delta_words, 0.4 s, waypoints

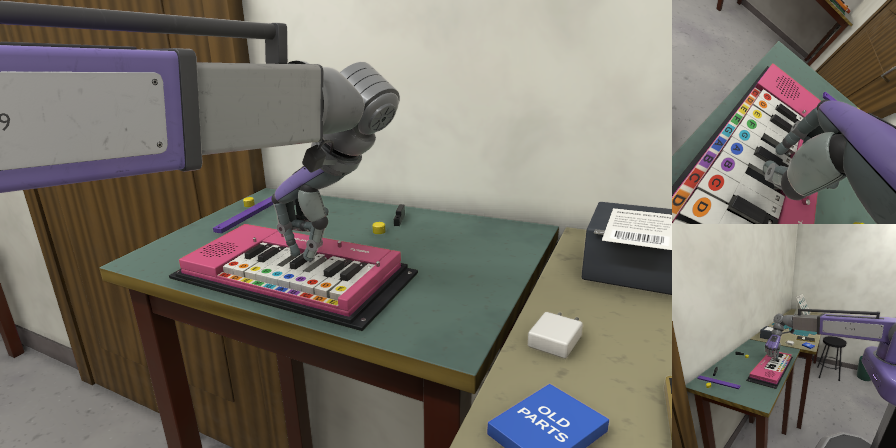R -67 304 679, 3 100 -6, -81 6 59, 0, tips 23 35 122, 19 64 122, 6 36 86, -9 32 78, -19 32 71. Base. Camera 1214, -3 37 93, 100 7 0

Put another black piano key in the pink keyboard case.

R open 4t497498501i502505501m500500500r500500499l500500500 B500500500
